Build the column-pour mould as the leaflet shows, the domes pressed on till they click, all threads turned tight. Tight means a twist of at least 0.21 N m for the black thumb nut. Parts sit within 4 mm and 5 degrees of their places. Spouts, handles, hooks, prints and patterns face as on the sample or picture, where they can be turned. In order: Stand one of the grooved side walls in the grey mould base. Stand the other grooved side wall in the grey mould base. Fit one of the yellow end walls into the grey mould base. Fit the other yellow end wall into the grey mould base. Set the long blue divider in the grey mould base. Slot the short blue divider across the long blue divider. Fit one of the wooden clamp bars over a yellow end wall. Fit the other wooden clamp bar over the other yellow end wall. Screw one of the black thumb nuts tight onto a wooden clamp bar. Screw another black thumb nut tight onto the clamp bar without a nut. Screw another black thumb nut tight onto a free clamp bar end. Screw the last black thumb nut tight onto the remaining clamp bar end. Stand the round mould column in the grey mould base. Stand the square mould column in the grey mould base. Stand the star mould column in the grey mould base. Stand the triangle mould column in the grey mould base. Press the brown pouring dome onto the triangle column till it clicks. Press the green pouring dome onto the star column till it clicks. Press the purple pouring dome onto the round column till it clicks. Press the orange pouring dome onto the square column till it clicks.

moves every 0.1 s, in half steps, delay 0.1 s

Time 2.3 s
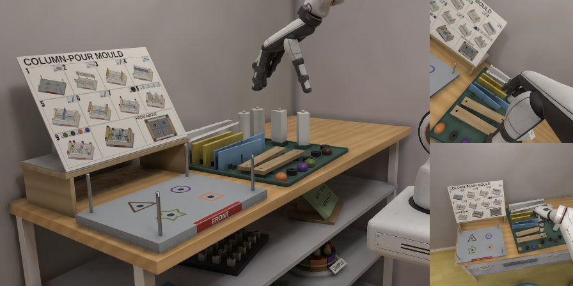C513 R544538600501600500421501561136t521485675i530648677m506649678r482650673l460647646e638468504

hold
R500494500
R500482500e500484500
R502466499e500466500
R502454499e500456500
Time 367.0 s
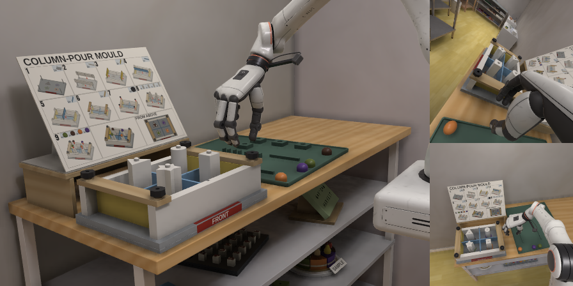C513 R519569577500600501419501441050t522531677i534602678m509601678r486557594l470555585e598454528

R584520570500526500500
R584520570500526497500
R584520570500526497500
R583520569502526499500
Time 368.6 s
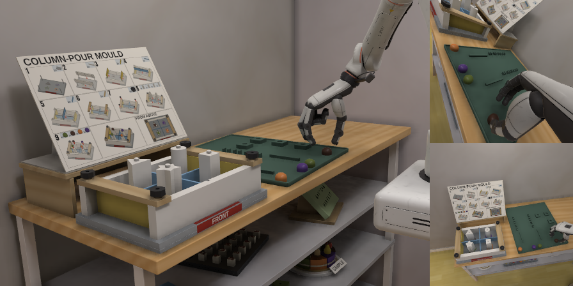C513 R584587632499600499401500511050t522531677i534602678m509601678r486557594l470555585e622464550

R508500504
hold
R499498498
R499496498500500500500
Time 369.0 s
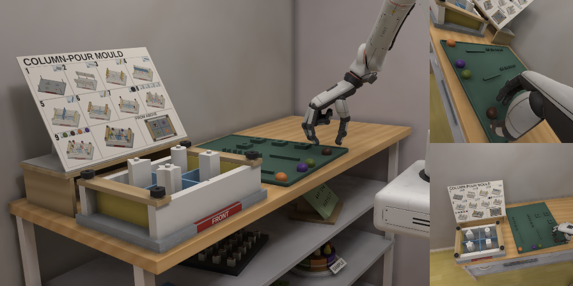C513 R585587634500600500401500513050t522531677i534602678m509601678r486557594l470555585e622464550

hold
R500500497t500503500i500497500m500497500
R500506497t500506500i500495500m500494500
R499512496i500495500
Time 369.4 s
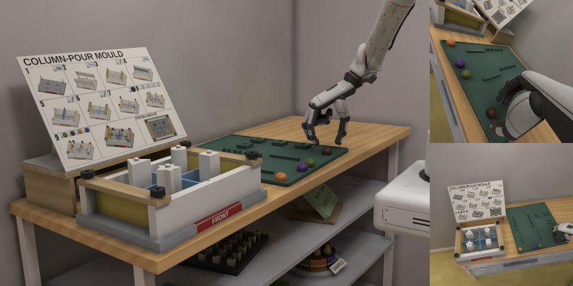C513 R585588634500600500401500513045t522533677i534599678m509599678r486557594l470555585e622464550

R499520496500502500500t500502500i500499500m500499500
R500522497t500507499i499496500m500497499r500500498l500500499
R500520497t500502500i500498500m500499500r499500500l501500500
R500512497t500507499i500496499m500496499r500500499l500500499
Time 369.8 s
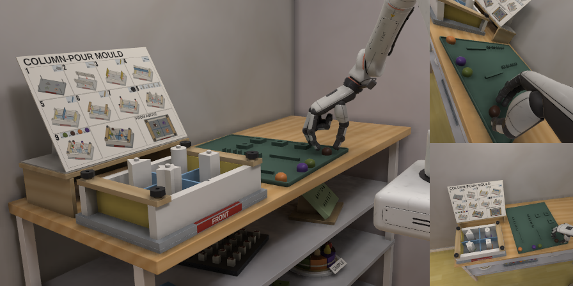C513 R585592634500600499401500514034t522540676i533595678m509595678r486557593l470555584e622466552

R500506497t500498500i501500500m500501500r500500501l500500501
Ri500501500m500501500
hold
Rl501500500
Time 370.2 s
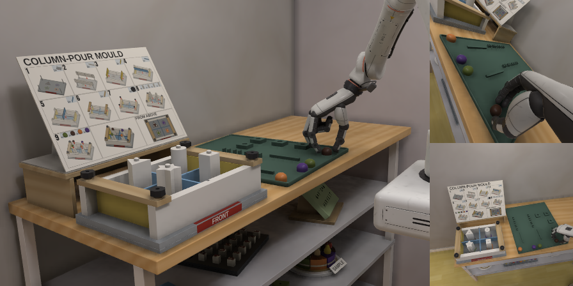C513 R585593634500600500401500514036t522538676i534595678m509595678r486557594l470555585e622466552

hold
hold
R499498496
R497498495
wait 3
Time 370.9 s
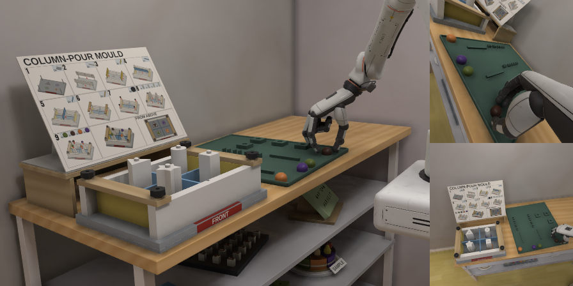C513 R585593633500600500401500514036t522538676i534595678m509595678r486557594l470555585e622466552

Rt500504500i500495500m500495500
R500498497
Rt500504500i500495500m500495500
Rt500504500i500495500m500495500
Ri500495500m500495500
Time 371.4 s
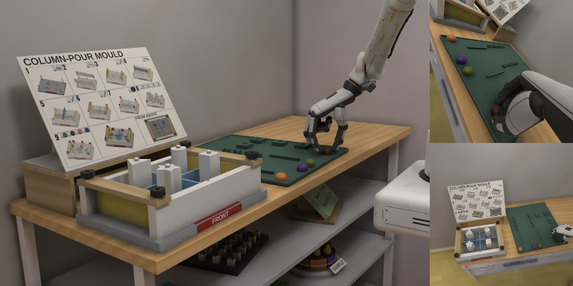C513 R585593633500600500401500514026t522542676i534589678m509589678r486557594l470555585e622466552

Rt500504500i500495500m500495500
Rt500499500i500500499m500495500
Ri500501500m500495500
Rt500502500i500498500m500499500
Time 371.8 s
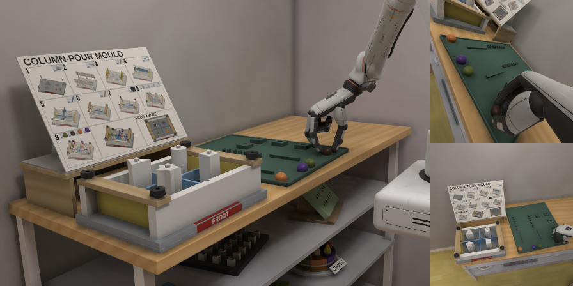C513 R585593633500600500401500514023t521541677i534588678m509584678r486557594l470555585e622466552

Rt500510498i499494499m500498499r500500498l500500498
Rt501516496i499491498m500496498r500500496l501500496
Rt501513497i499494498r500500496
R500496497t501514496i499493498m499495497r500500496l501501496
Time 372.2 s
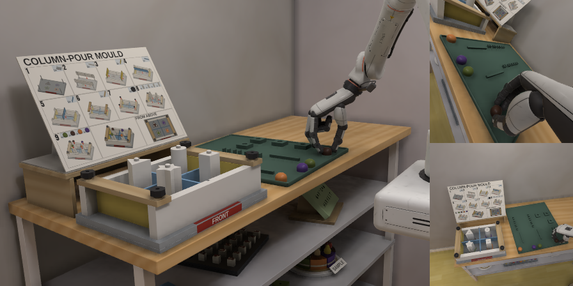C513 R585593633500600500401500514020t521544677i534587678m509584678r486557590l470555582e622466552

R498490497t502516496i498491498m499494497r500500496l501501496
R493482493i498491497r500500496
R484476484t502517496i498489497m500493498r500501496l500501497
R471472474t502517495m500493497r500501496l500501497
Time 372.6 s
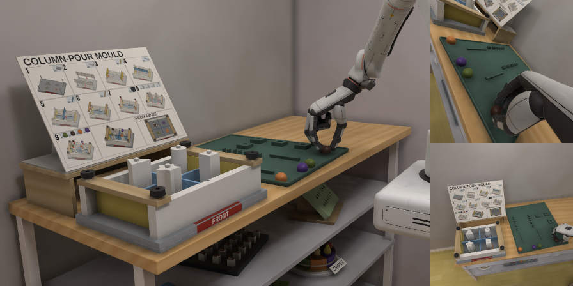C513 R583590632500600500401500514019t521545677i534587679m508583677r486557586l470557577e621464550

R459470463
R448466454t502519494i498489496r499501496l500501497
R435466443t502521494i498487496m500492496l500501497
R425468436t502522493i497486495m500491496r499501497
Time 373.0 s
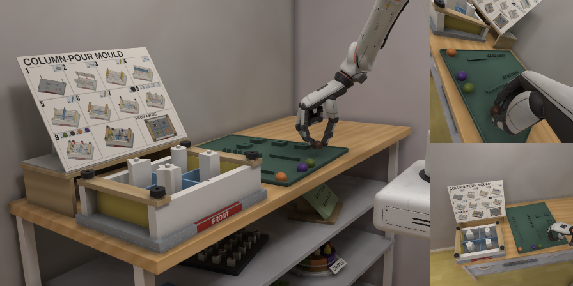C513 R572584623500600500401500514019t521545676i534587679m509583678r486558581l469558574e617457541

R421472431r500502498l500501498
R420474429498502501500l500501499
R417474429
R419476430r499502499
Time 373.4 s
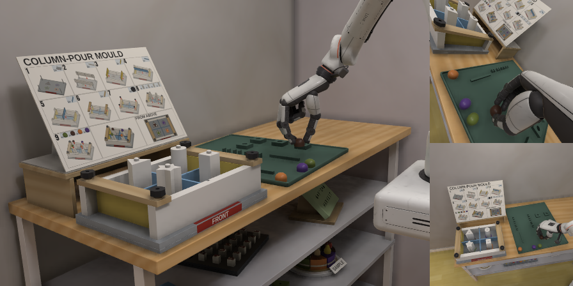C513 R555578608501600500401501515018t521545676i534587679m509583678r486560579l469559572e612451529

R417474429
R419474430
R419474430500502503500
R417474429
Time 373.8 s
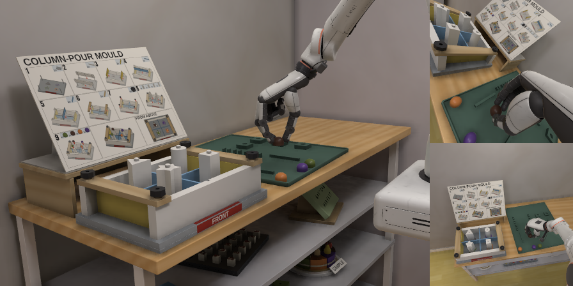C513 R537573593501600500401501516018t521545676i534587679m509583678r485561579l469560572e609448519

R420474429
R420474429
R419474430
R419474430
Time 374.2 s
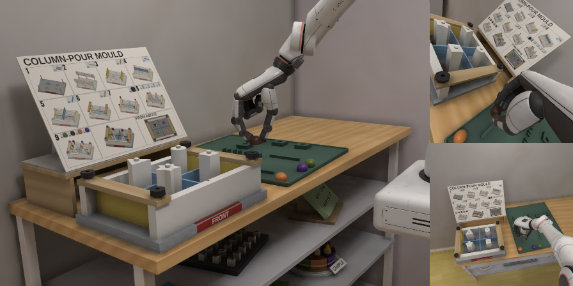C513 R519568577501600500401501516018t521545676i534587679m509583678r485561579l469560572e607446512

R420474432500502503500
R419472430
R421474431
R419474430
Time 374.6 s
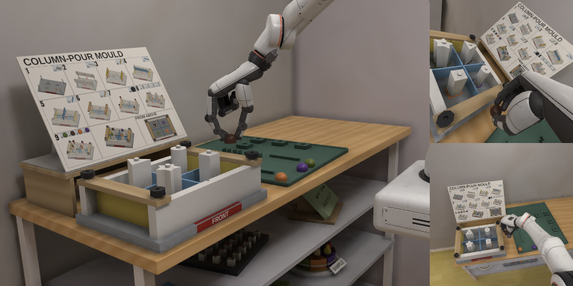C513 R501563563501600500401501517018t521545676i534587679m509583678r485561579l469560572e604446507

R420476432
R421476431498502501500
R420476429
R419480430
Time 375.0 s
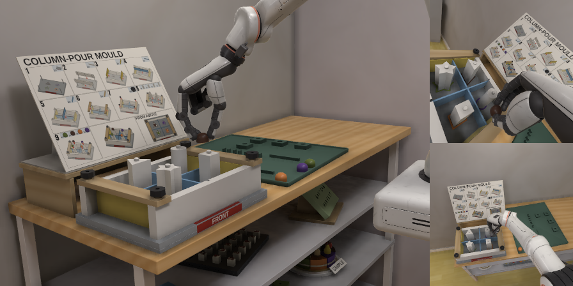C513 R483558548501600500402501518018t521545676i534587679m509583678r485561579l469560572e598447505

R419484430
R421488431
R420492429500502503500
R423496432
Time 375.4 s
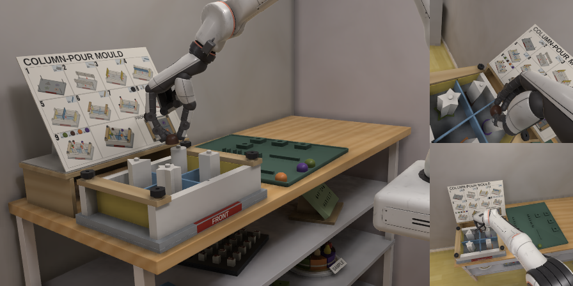C513 R465556532501600500402501518018t521545676i534587679m509583678r485561579l469560572e589450503

R432500443
R445502451
R458504461
R471502474
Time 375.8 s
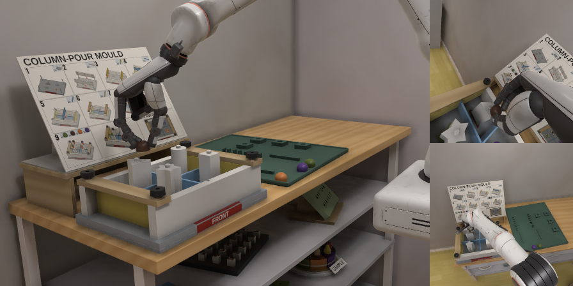C513 R452557521501600500402501519018t521545676i534587679m509583678r485561579l469560572e580455501

R482502486
R493502493
hold
hold
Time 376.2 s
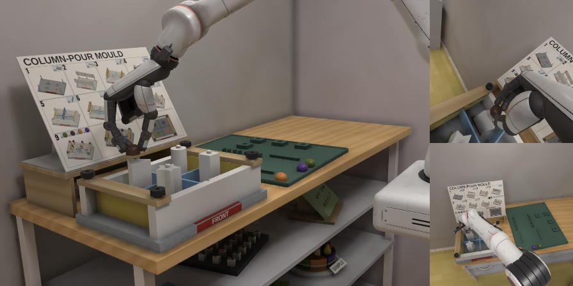C513 R449558519501600500402501519018t521545676i534587679m509583678r485561579l469560572e577456500

hold
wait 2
R505498504
hold
hold
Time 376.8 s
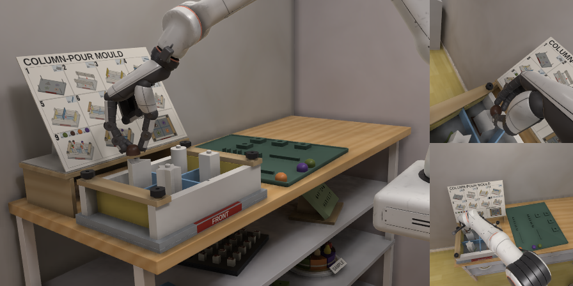C513 R449558519500600499402500519018t521545676i534587679m509583678r485561579l469560572e578456501

R504496499
hold
hold
R504500502
R506502505
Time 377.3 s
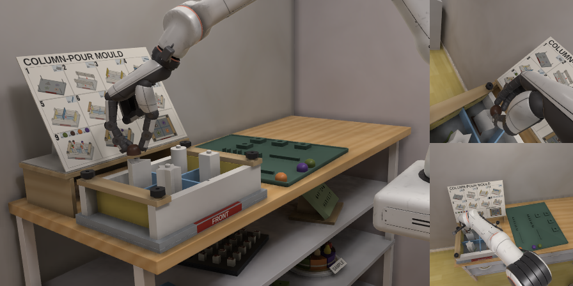C513 R449558519500600500402500519018t521545676i534587679m509583678r485561579l469560572e578456501

R506504505
R508502504
R507502503
hold
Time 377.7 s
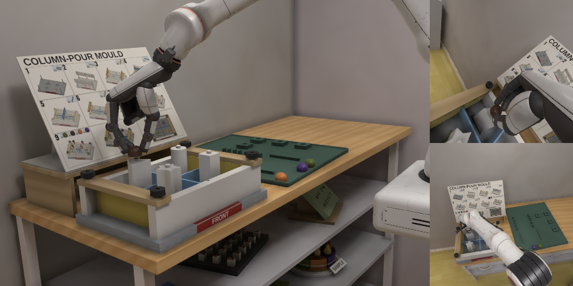C513 R450559520500600499402500519018t521545676i534587679m509583678r485561579l469560572e578455501

hold
hold
R504500502
R502502503
R501506502
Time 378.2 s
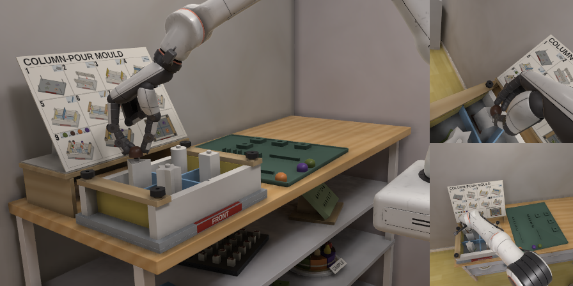C513 R450559520500600499402500519018t521545676i534587679m509583678r485561579l469560572e578456501

R503508500
R503508500
R503510500
R503512500
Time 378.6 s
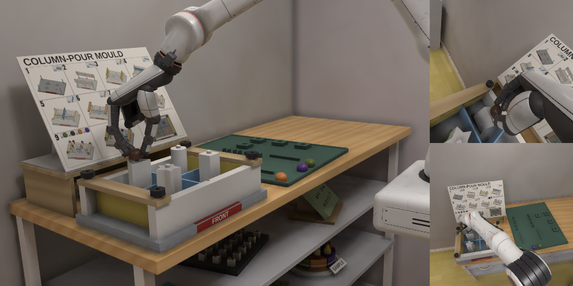C513 R450560520500600499402500519018t521545676i534586678m509582677r485561579l469560572e577456501

R504512499
hold
hold
R506510501
R504506502
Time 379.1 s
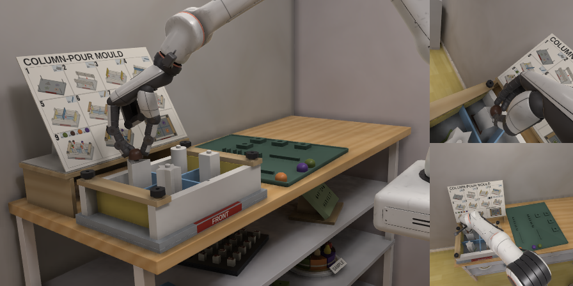C513 R450561520500600499402500519018t521545676i534586678m509582677r485561579l469560572e577456501

R503500500
R503496500
R504492499
R503490500
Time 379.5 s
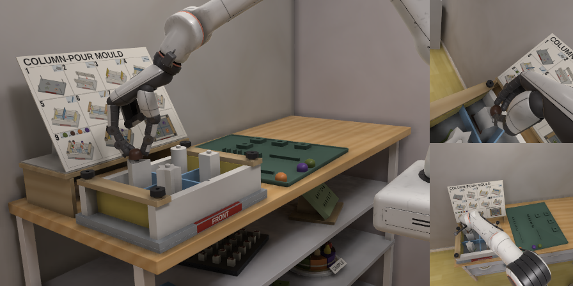C513 R450560520500600499402501519018t521545676i534586678m509583678r485561579l469560572e578456501

hold
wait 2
R504498502
R504502502
R503504500
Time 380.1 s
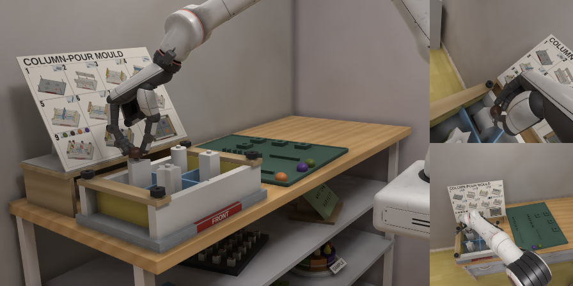C513 R450560520500600500402500519018t521545676i534586678m509583678r485561579l469560572e578456501

R503508500
R503508500
R503510500
R503512500
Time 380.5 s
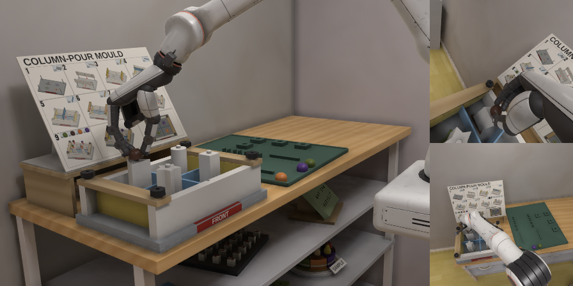C513 R450560520500600499402500519018t521545676i534586678m509582677r485561579l469560572e577456501

R506514501
hold
hold
R503506500
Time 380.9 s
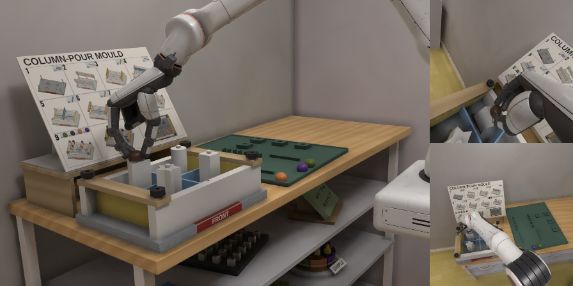C513 R450561520500600500402500519018t521545676i534586678m509582677r485561579l469560572e577456501

hold
Rt503527491i497484494m499491496
R504512502t504535487i497480492m499487494
R504520502t504536486i496479492m499486493
R506526501
